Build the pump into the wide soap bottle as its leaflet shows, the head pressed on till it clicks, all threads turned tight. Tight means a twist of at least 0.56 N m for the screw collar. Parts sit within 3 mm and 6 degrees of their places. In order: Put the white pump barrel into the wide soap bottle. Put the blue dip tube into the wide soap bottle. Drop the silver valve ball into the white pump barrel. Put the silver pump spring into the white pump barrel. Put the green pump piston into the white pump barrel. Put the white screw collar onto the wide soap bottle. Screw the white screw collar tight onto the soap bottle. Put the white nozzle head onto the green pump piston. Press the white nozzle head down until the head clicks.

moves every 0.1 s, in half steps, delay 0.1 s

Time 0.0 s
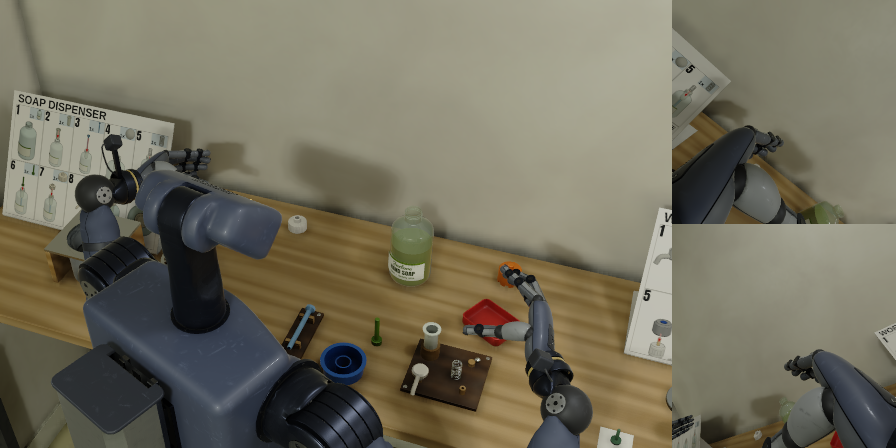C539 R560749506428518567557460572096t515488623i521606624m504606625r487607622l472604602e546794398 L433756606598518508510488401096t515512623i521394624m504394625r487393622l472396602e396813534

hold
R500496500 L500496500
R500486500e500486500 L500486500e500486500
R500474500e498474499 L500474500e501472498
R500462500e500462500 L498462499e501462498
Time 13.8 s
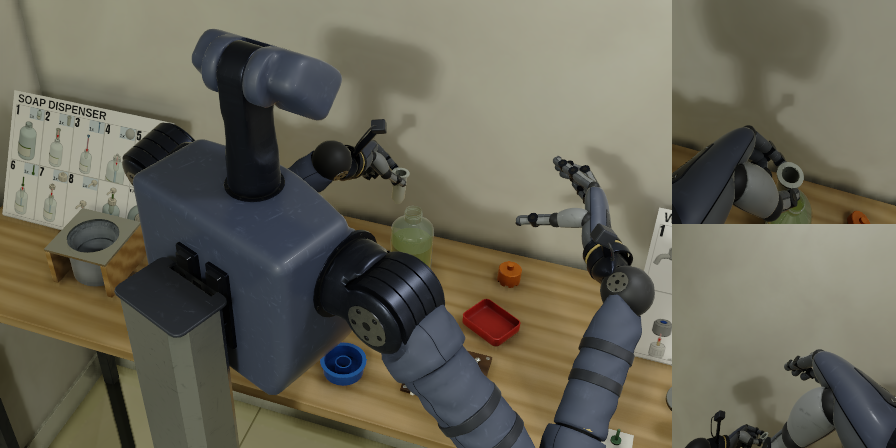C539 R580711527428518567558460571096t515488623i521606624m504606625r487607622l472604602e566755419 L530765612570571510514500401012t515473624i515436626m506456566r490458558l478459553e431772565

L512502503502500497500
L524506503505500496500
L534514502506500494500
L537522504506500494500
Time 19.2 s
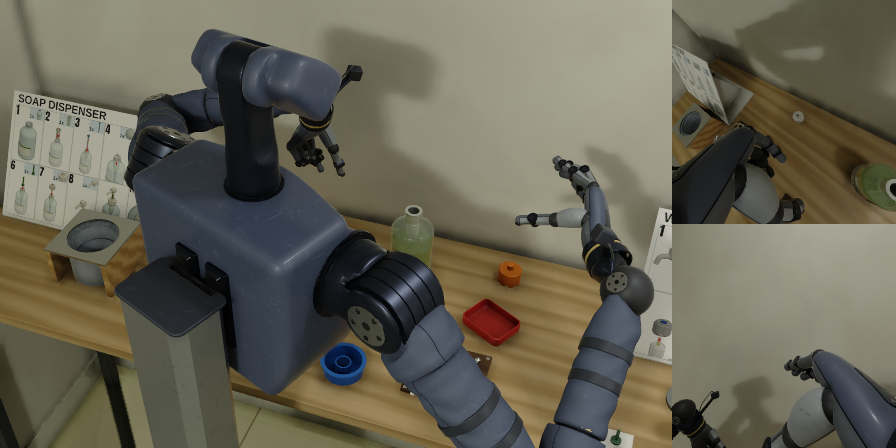C539 R580711527428518567558460571096t515488623i521606624m504606625r487607622l472604602e566755419 L494757607536592484564463432032t515486625i515421626m506456574r490460566l478461559e417726605

L465566450472482518500e487488502
L469586451476486516500e490492501
L475594454480488513500e493510496
L478596456484488511500e497528489
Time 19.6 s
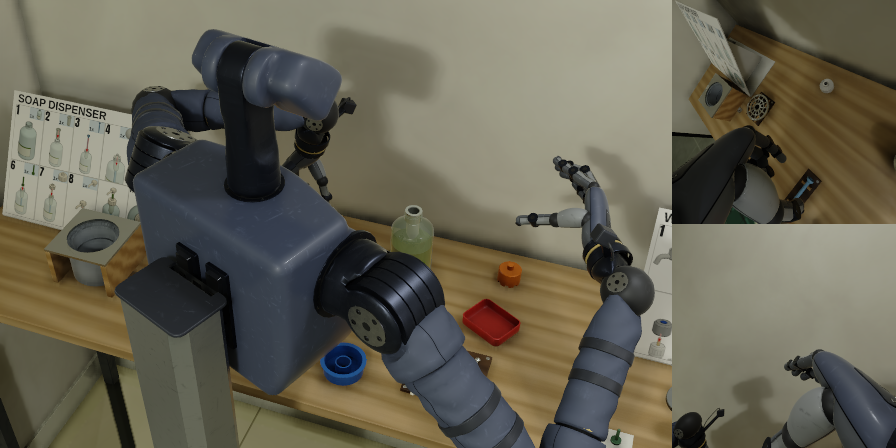C539 R580711528428518567558460572096t515488623i521606624m504606625r487607622l472604602e566755419 L486773595527592471576461448032t515486625i515421626m506456574r490460566l478461559e415723606

L481598458485490509500
L482600461488492509500
L482600461488492509500
L484598462488490509500
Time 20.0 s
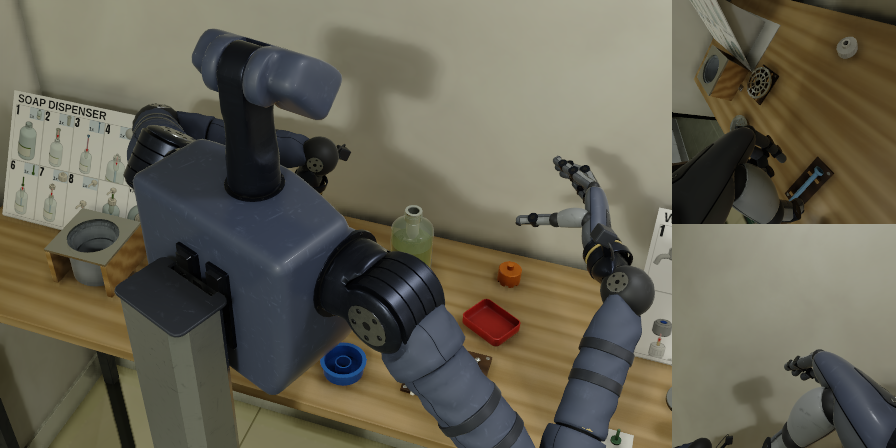C539 R580711527428518567558460572096t515488623i521606624m504606625r487607622l472604602e566755419 L482795586523590463582462458032t515486625i515421626m506456574r490460566l478461559e415730603

L484592464488492509500
L487582468490494508500
L489560477492494505500
L492536486
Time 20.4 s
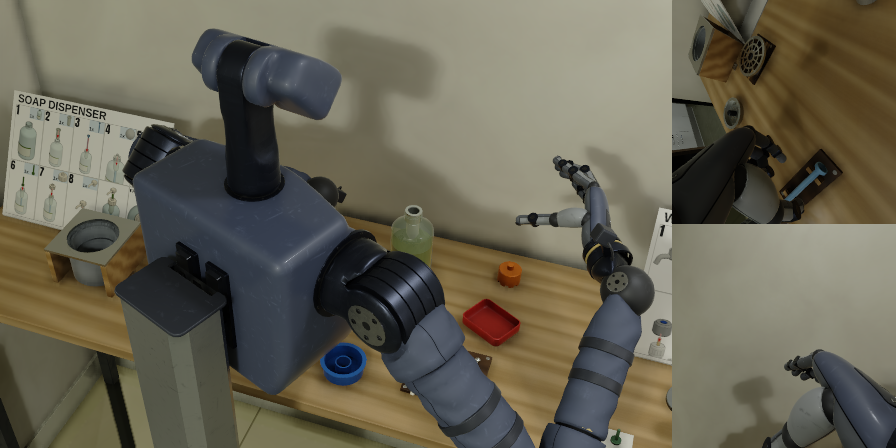C539 R580711528428518567558460572096t515488623i521606624m504606625r487607622l472604602e566755419 L479814578519588457587464466032t515486625i515421626m506456574r490460566l478461559e416739599

L497516493
L499504497500500500500
hold
hold
L503512495t500496500i500505500
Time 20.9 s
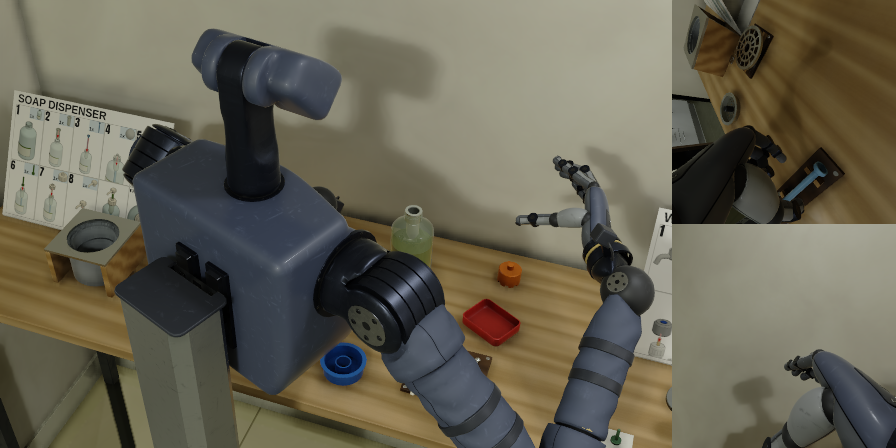C539 R580711527428518567558460572096t515488623i521606624m504606625r487607622l472604602e566755419 L478817577520588456587464468032t515486625i515421626m506456574r490460566l478461559e416742597

L506524490t500488500i500512500
L508536484t500496499i500505499r500500499
L508540479t500498500i500504500r499500500
L506532483t500496500i500503500r499500500
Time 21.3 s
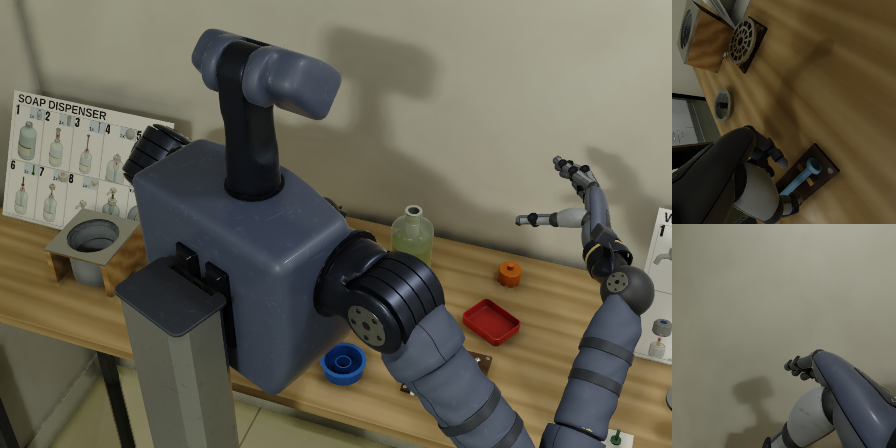C539 R580711528428518567558460571096t515488623i521606624m504606625r487607622l472604602e566755419 L480823574520588456587464468021t515479624i515429625m506456574r490460566l478461559e418744596

L506520490t500497500i500504500r500500501
Lt500495500r501500500
L499502497t500496499i500506499
Lt500498500i500501500
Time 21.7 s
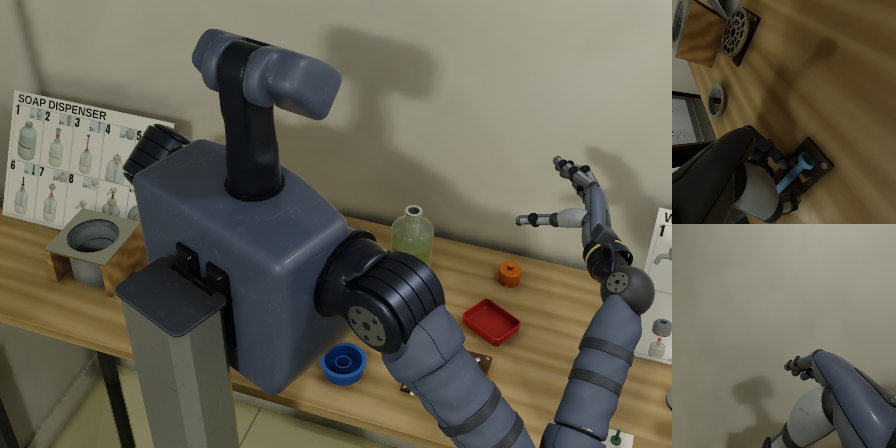C539 R580711527428518567558460571096t515488623i521606624m504606625r487607622l472604602e566755419 L481827572520588456588464468016t515475624i515433626m506456574r490460566l478461559e420747594

L500500500i500499500
Lt500498500i500503500
Lt500496500i500505500
Lt500495500
Lt500496500i501505500
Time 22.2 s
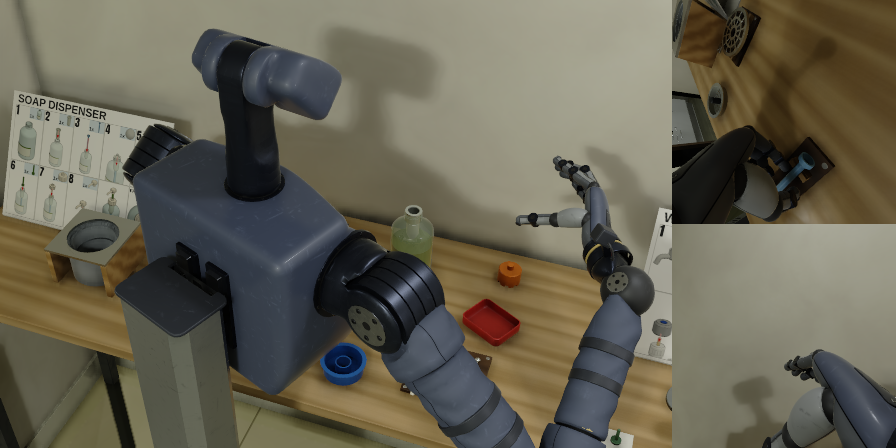C539 R580711527428518567558460571096t515488623i521606624m504606625r487607622l472604602e566755419 L481827572520588456587464468010t515472624i515437625m506456574r490460566l479461559e420747594

Lt500496500i501505500
Lt499496500i500505500
Lt499496500i500505500
Lt500496500i501505500
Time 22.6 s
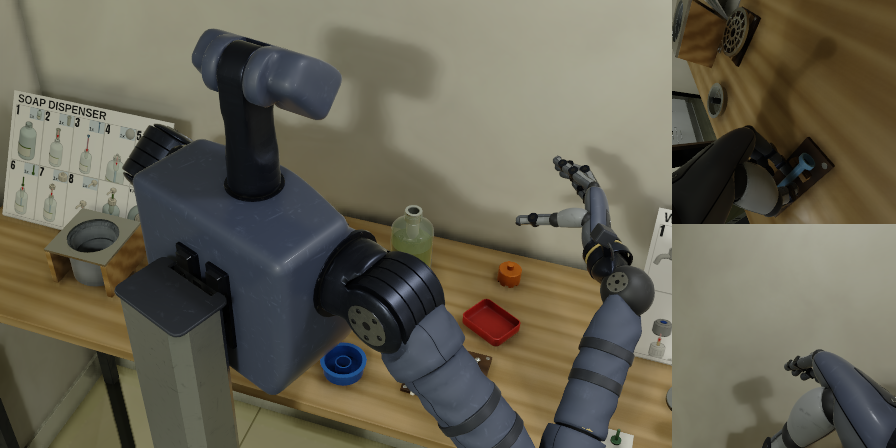C539 R580711527428518567558460571096t515488623i521606624m504606625r487607622l472604602e566755419 L481827572520588456587464468002t515467624i516442626m506456574r490460566l479461559e420747594

Lt500498500i500500499
Lt501496499i501506498
Lt501492497i501510496m500500497r500500497l500500497
Ll501500497
